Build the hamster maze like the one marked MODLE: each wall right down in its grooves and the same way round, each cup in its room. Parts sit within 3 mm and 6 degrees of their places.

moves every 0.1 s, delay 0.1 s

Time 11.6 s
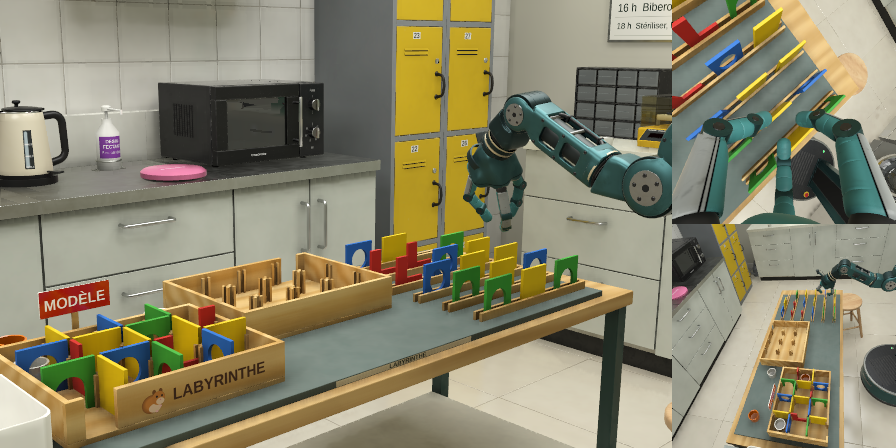C513 R573582644520588543590500457034t500475652i521512652m478512652e619555566

B503500524
B502500512
R502499501 B505500500
B515500489
B530500478
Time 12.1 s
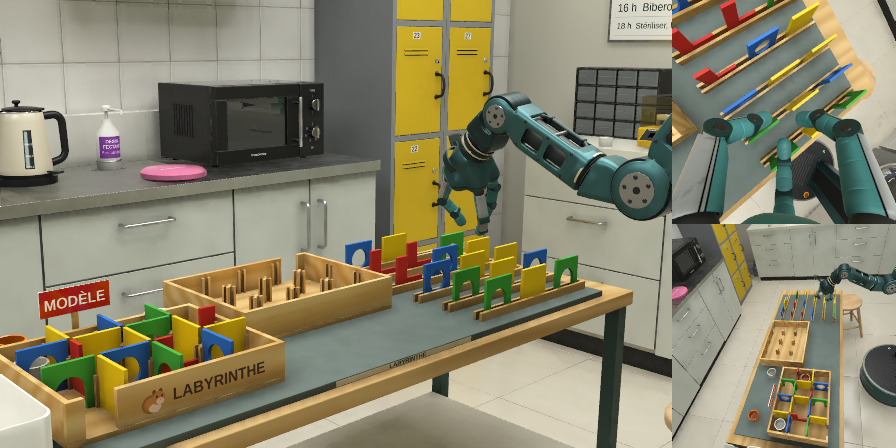C513 R565582639517588544593501462034t500475652i522512652m478512652e615555566

R497503502 B543499469
R495504503 B553498462
B559498458
B562498458
B560498459
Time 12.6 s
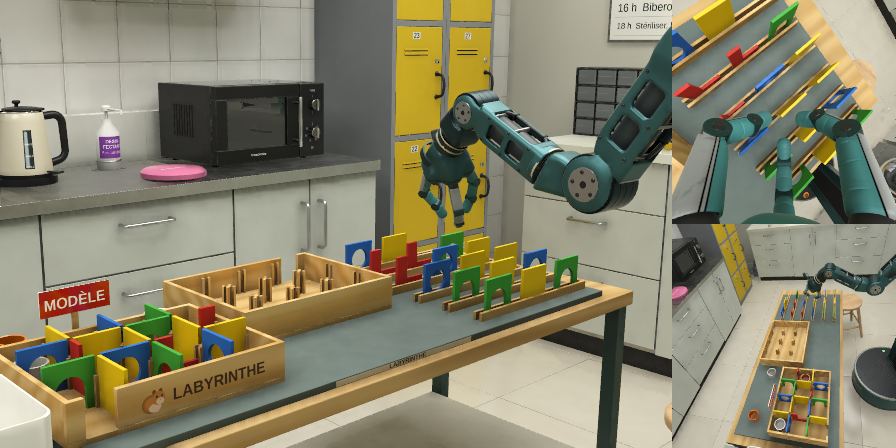C513 R556582662523588541587500451034t500475652i521512652m478512652e595555584

B555498462
B547498467
B537499475
B523499486
R502498498
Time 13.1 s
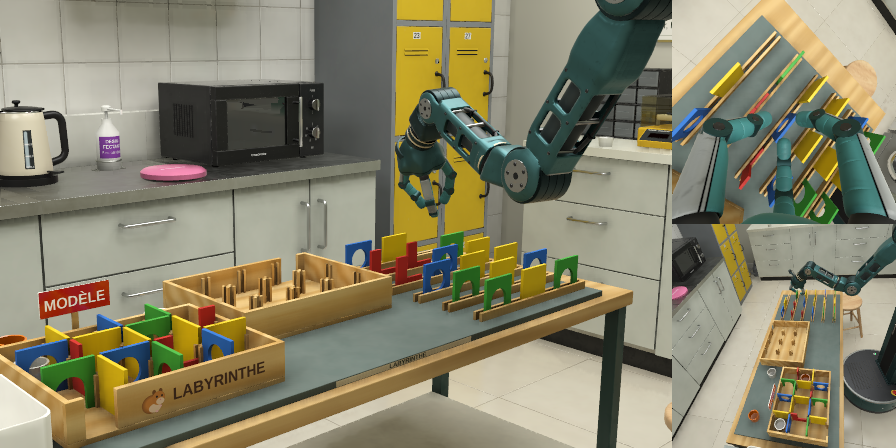C513 R550583684528588538581500441034t500475652i522512652m478512652e582555599

hold
hold
hold
hold
hold
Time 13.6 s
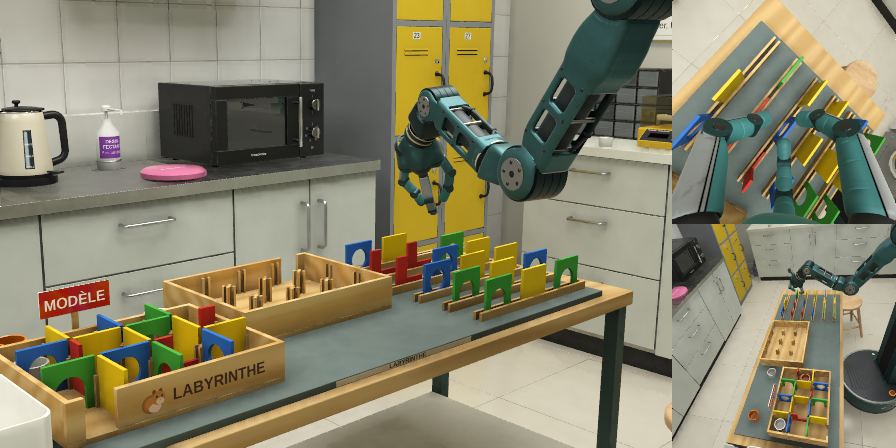C513 R550582685527588538580501441034t500475652i522512652m478512652e580555600

hold
hold
R502499499
R507501502500502500500
R514504505500503500500
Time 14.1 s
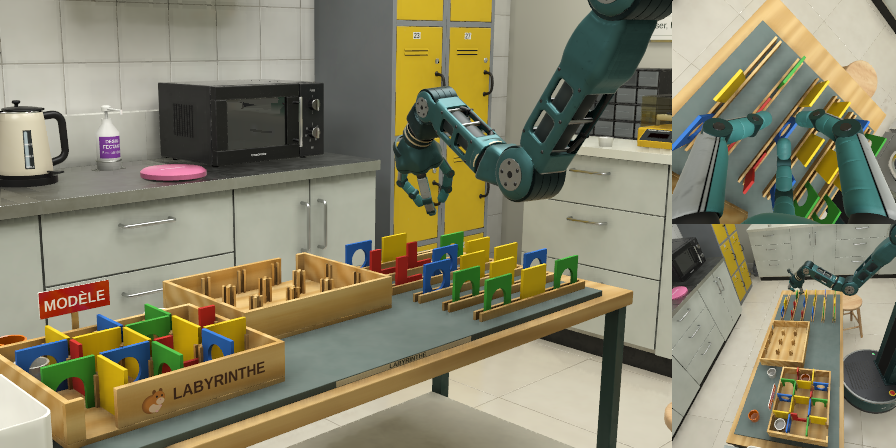C513 R550582685528588538580500441034t500475652i521512652m478512652e581555600

R523506508500505500500
R530506510500506500500
R535507512500508500500
R537508512500508500500
R533511511500507500500
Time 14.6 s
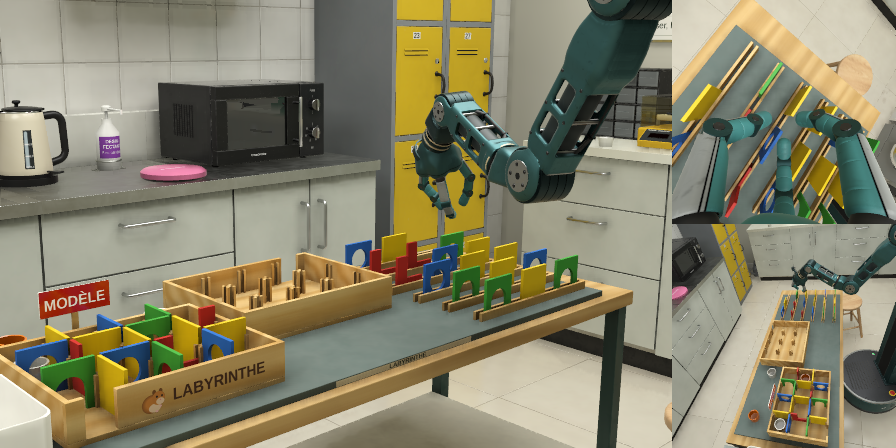C513 R565586690532588534573500432034t500475652i522512652m478512652e586556602

R528513509500506500500
R521513506500505499500
R514510504500503499500
R507506502
hold
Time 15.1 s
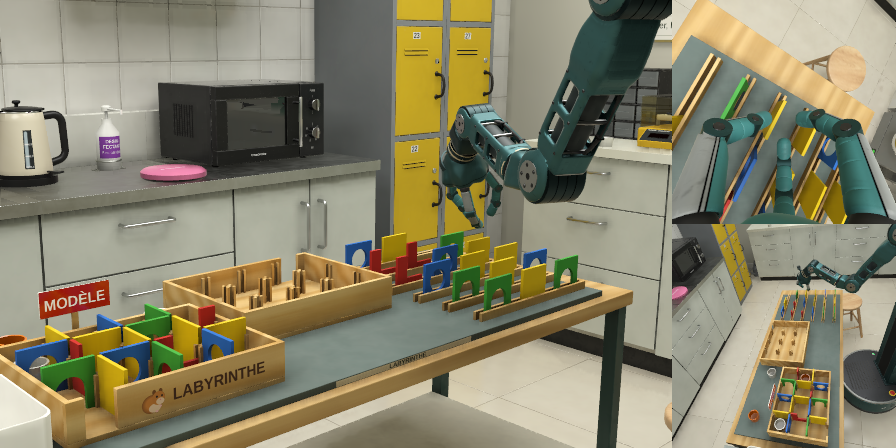C513 R577592694535588531567500426034t500475652i522512652m478512652e590556602

hold
hold
R499508500500501500500t500505500i496498500m504498500
R498517500501502501500
R498525500t500505500i496498500m504498500
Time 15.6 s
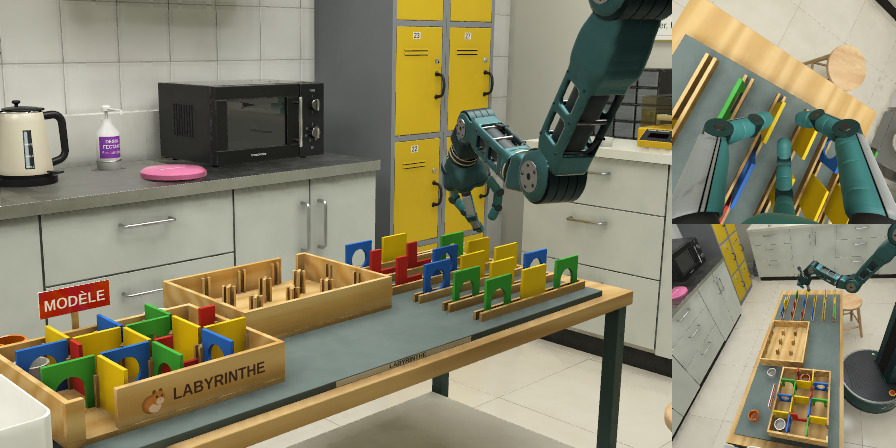C513 R577595694535588531566500425028t500478652i519511652m481511652e590556602

R499528500500500500500t500505500i496498500m504498500
R500524500t500505500i496498500m504498500
R500516500t500505500i496498500m504498500
R500508500t500505500i496497500m504498500
Rt500505500i496497500m504498500
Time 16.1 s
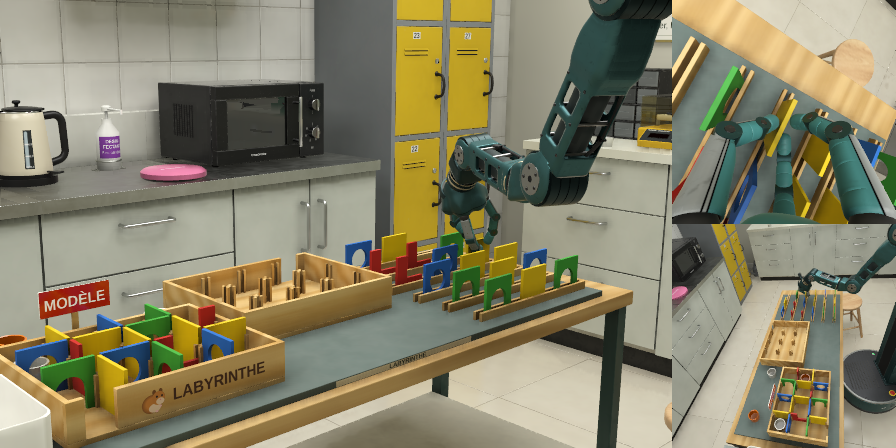C513 R577606694535588531566500425015t500486653i514508653m486508652e590557601

Rt500505500i495497500m504498500
Rt500500499i499500500m504497500
Rt500504497i495497497m505497497
Rt500511494i488493492m512493492
Rt500517491i482489487m517490488
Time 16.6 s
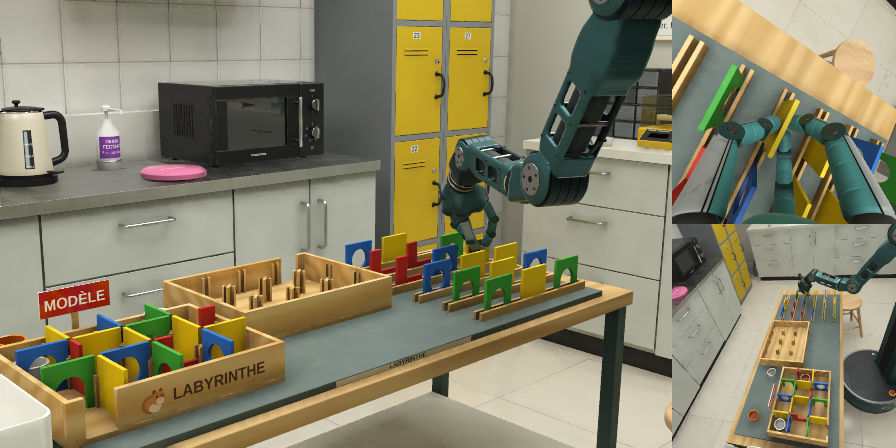C513 R577606694535588531566500425006t500487652i509505651m491505651e590557601

Rt500518491
Rt500518490i487492492m512492492
R500498500t500517491i488492493
R500490500i489492493m511492493
R500480500i489492493m511492493
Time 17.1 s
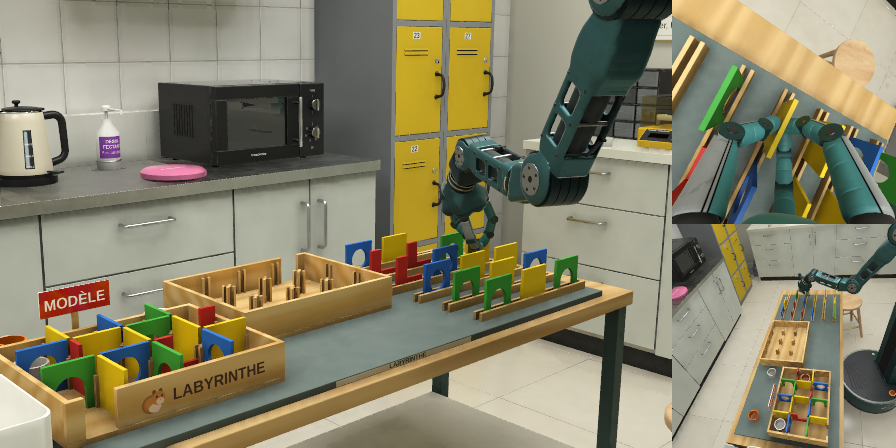C513 R577605694535588531566500425003t500487652i507504650m493504650e590557601

R500468500i489491492m511492492
R499459499i489491492m510491492
R491457496500496500500t500518490i490491492m510491492
R482462492500491500500i490490492m510491492
R472476488500487500500i490490492m510491492
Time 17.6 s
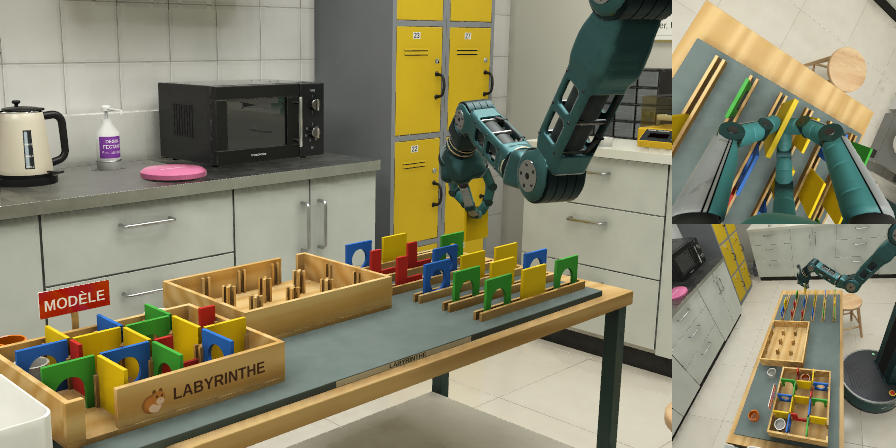C513 R573585692533588534571501429003t500487652i507504650m493504650e589556602

R465491486500484500500i491490492m509490492
R462499484500482500500i491490493m509490493
R462500484500482500500i491489493m509490493
R462500485500482500500i491489493m509489493
R462500485500482500500t500519490i492489493m508489493
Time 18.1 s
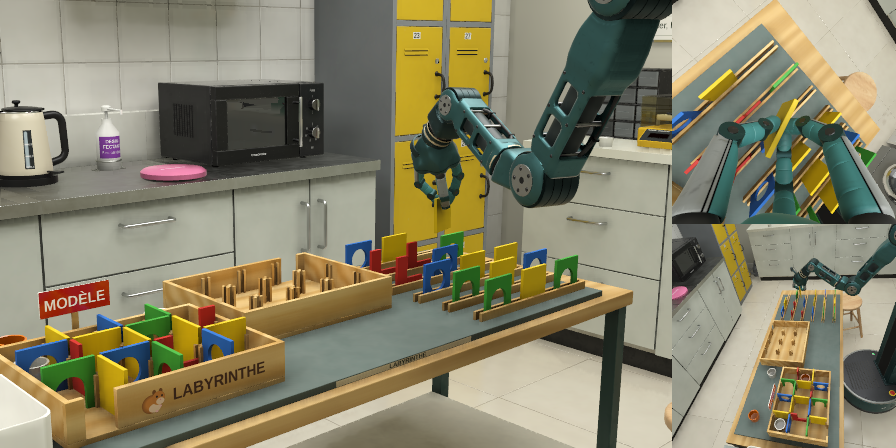C513 R555582685522588542588501452003t500487652i507504650m493504650e586557599

R463500484500482501500i492489493m508489493
R463500484500482501500i492488493m508489493
R463500485500482501500i492488493m508489493
R462500485500482501500t500519489i493488493m507489493
R462500485500482500500i493488493m507489493
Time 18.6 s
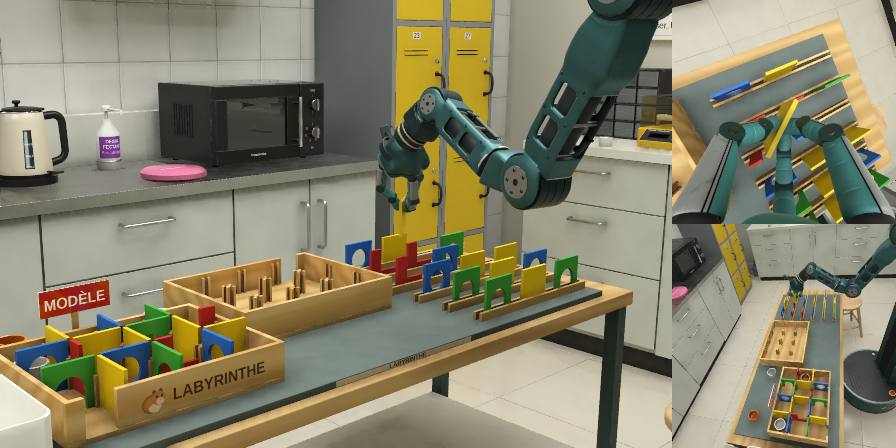C513 R532582676504588547599502487003t500487652i507504650m493504650e581557596

R462500485500482500500i493488493m507488493
R462500485499482501500i493488494m507488494
R463500485499482501500i494488494m506488494
R463499485500482501500t500520489i494488494m506488494
R462499485500481501500i494488494m506488494
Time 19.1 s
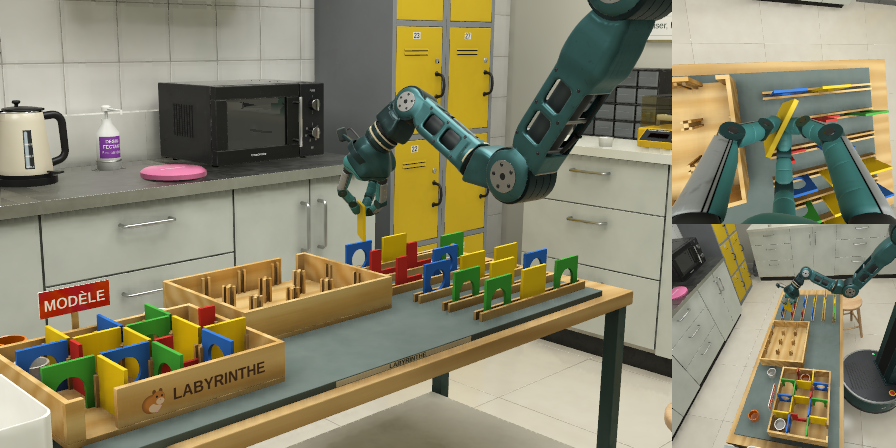C513 R511582668488588546598502521003t500487652i507504650m493504650e574554597

R462500485500482501500i494488494m506488494
R462500486500482501500i495488494m506488494
R463500485499482500500i495487494m505488494
R463500485499482500500t500520488i495487494m505488494
R465501487500483501500i495487494m505488494
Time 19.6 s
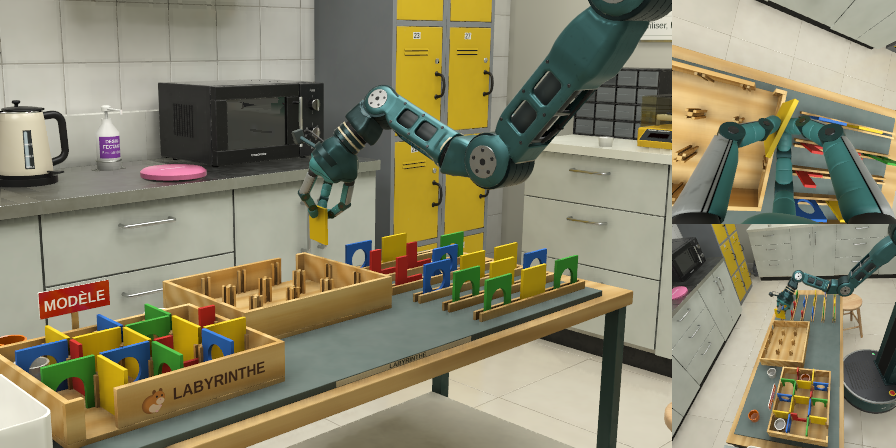C513 R490582660474588539585503552003t500487652i507504650m493504650e565548601

R470502489500485501500i495488494m505487494
R477503491500489500500i495488494m504487494
R483504493500492500500i495488494m504487494
R491503496i495488495m504487494
Ri495488495m504487495
